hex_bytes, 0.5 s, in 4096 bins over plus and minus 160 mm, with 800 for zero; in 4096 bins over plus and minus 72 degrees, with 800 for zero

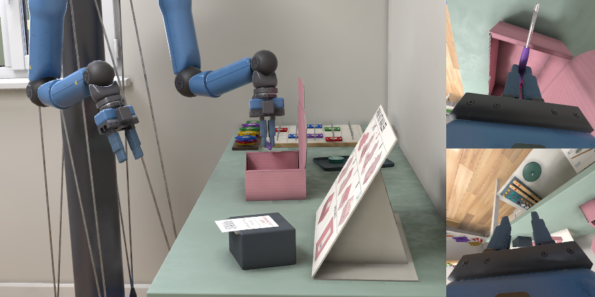R -247 375 1794, 34 88 -33, 70 0 72, 40. L 113 401 2026, 1 98 -21, 100 0 6, 11. Base. Camera 517, -1 20 98, 100 4 0

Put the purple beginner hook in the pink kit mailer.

80080080080080080093041F6E1ACA81C80188AEB7800800800
